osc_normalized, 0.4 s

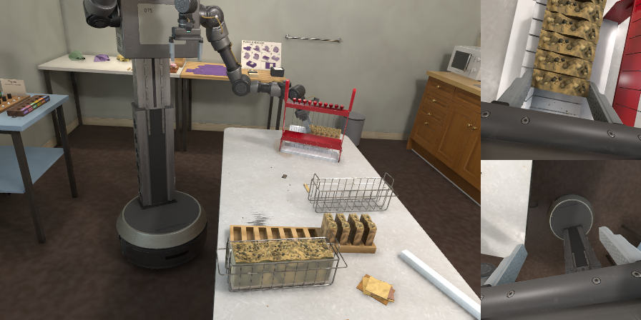R 313 45 494, 0 0 -100, 0 -100 0, 110. L 388 731 120, 34 33 -88, 70 -71 0, 78. Base. Camera 1704 -461 750, -77 45 -44, 47 88 7

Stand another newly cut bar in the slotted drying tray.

[0.000, 0.000, 0.000, 0.000, 0.000, 0.000, -1.00, -0.053, -0.054, 0.365, 0.000, 0.000, 0.000, -0.19, 0.000, 0.000, 0.000]
